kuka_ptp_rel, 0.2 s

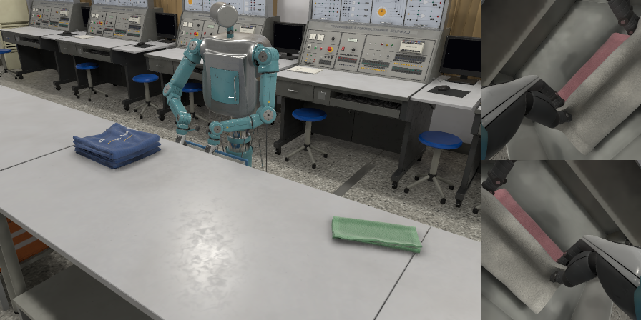R joints 32 27 -68 91 17 -68 61, 379 -116 627, -33 -1 -94, 94 4 -33, 2, tips 15 33 126, 21 50 125, 4 50 126. L joints 17 11 -41 86 5 -72 33, 389 91 626, -34 4 -94, -93 12 34, 2, tips 16 -33 125, 21 -50 126, 8 -50 125. Torso joints 285. Base. Camera 1922 1385 1598, -74 -53 -42, -58 81 0

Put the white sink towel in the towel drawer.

R: PTP_REL {A1 1.56, A2 -1.27, A3 -0.41, A4 -4.26, A5 2.86, A6 1.73, A7 -1.72}
R: GRIP(0.0)
L: PTP_REL {A1 2.00, A2 -1.33, A3 0.05, A4 -4.50, A5 0.99, A6 0.75, A7 -0.98}
L: GRIP(0.0)
